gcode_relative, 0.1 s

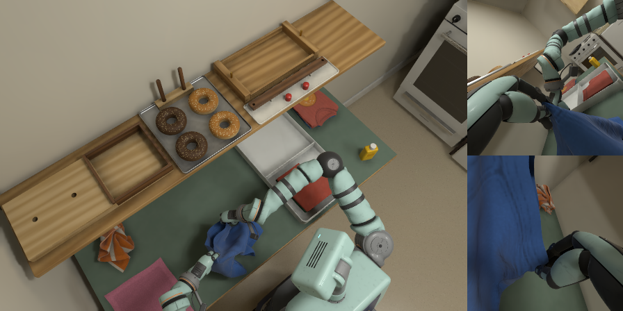R 500 94 159, 7 -2 -100, 72 69 4, 0, tips 14 40 101, 19 48 106, 5 38 101. L 406 224 284, 18 -52 -84, -28 79 -55, 0, tips 11 -47 102, 19 -49 106, 4 -30 100. Base. Camera 187 306 1473, 36 -27 -89, -62 -79 -1

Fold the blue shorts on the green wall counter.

T1 G91 G1 X-1.8 Y-7.3 Z10.8 A0.7 B-0.9 C-1.3 S0.0
T2 G91 G1 X1.1 Y-1.5 Z5.6 A0.4 B0.0 C1.3 S0.0
